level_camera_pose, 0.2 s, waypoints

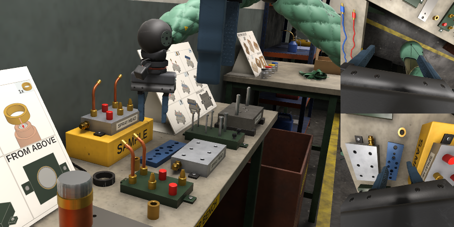R -34 281 906, 0 100 0, -99 0 11, 48. L 54 53 380, 0 100 0, 27 0 96, 110. Camera 403, 1 28 96, 100 -4 0
R492570476500600500401500511048 L513513345500600500527500596110

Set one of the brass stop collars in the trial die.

R487575468500600500404500527048
